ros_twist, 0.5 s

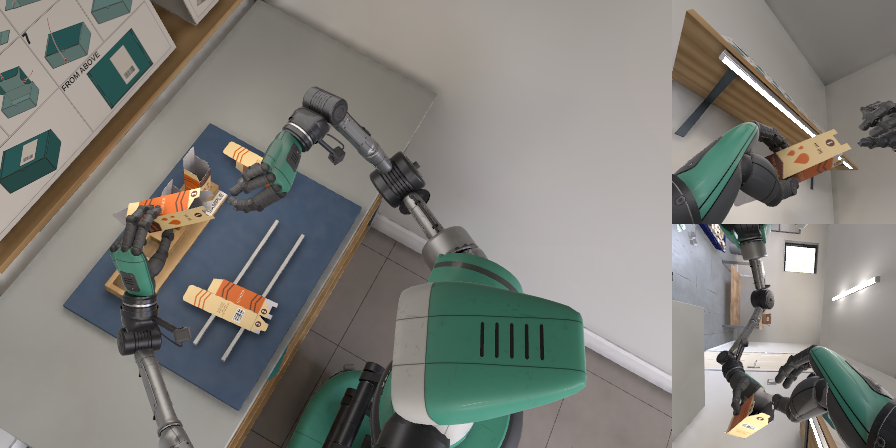R 515 -101 1283, 64 59 -49, -50 81 31, 14, tips 15 32 124, 24 61 125, 6 61 125, -9 40 66, -21 39 60. L 627 -27 1212, 9 -99 11, -48 -14 -87, 37, tips 16 -22 124, 23 -74 125, 6 -74 125, -10 -43 56, -22 -42 51. Base. Camera 274 420 2336, 6 -47 -88, -90 -41 16

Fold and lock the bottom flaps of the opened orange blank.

right_twist: {linear: {x: 0.007, y: 0.022, z: -0.002}, angular: {x: -0.08, y: -0.26, z: 0.07}}
right_gripper: {position: 0.014}
right_thumb: {thumb_x: 0.000, thumb_y: 0.000, thumb_z: 0.000}
right_index: {index_x: 0.000, index_y: 0.000, index_z: 0.000}
right_middle: {middle_x: 0.000, middle_y: 0.000, middle_z: 0.000}
right_ring: {ring_x: 0.000, ring_y: 0.000, ring_z: 0.000}
right_little: {little_x: 0.000, little_y: 0.000, little_z: 0.000}
left_twist: {linear: {x: 0.000, y: -0.042, z: 0.001}, angular: {x: 0.03, y: -0.05, z: 0.03}}
left_gripper: {position: 0.022}
left_thumb: {thumb_x: 0.000, thumb_y: 0.000, thumb_z: 0.000}
left_index: {index_x: 0.000, index_y: 0.000, index_z: 0.000}
left_middle: {middle_x: 0.000, middle_y: 0.000, middle_z: 0.000}
left_ring: {ring_x: 0.000, ring_y: 0.000, ring_z: 0.000}
left_little: {little_x: 0.000, little_y: 0.000, little_z: 0.000}
cmd_vel: {linear: {x: 0.000, y: 0.000}, angular: {z: 0.000}}
